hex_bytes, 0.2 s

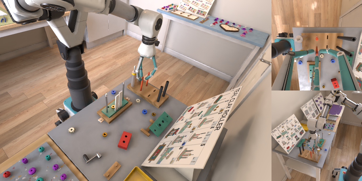R 88 519 646, 1 100 0, 35 0 -94, 22, tips 0 -18 200, 15 9 200, -15 9 199. Base. Camera 637, 7 69 72, 100 -10 0

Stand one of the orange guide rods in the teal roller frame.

8058007FF800800800E5E8008347F47DB7E67F38227F47F7800800800
